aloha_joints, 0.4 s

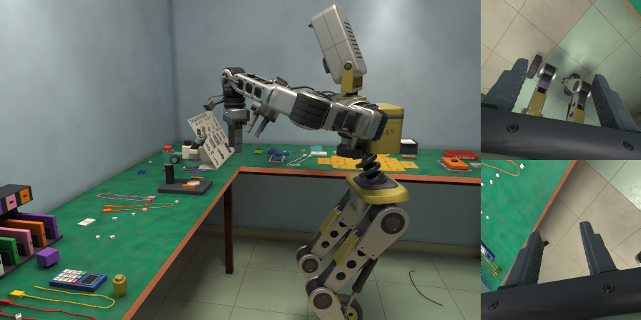R joints 100 47 -78 134 79 -90 -37, 389 -113 278, 51 13 -85, -69 -53 -49, 41. L joints 106 43 -86 92 103 -104 -113, 459 203 293, 0 0 -100, 27 -96 0, 70. Torso joints 358. Base. Camera 447 1290 540, 0 -97 -26, -100 1 -1
[1.855, 0.747, -1.509, 1.613, 1.800, -1.815, -1.969, 0.63, 1.753, 0.813, -1.364, 2.339, 1.373, -1.565, -0.651, 0.38, 0.358, 0.000, 0.000, 0.000]

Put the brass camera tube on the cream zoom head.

[1.853, 0.737, -1.510, 1.602, 1.798, -1.815, -1.971, 0.63, 1.750, 0.819, -1.364, 2.338, 1.371, -1.561, -0.657, 0.38, 0.358, -0.019, -0.001, 0.048]
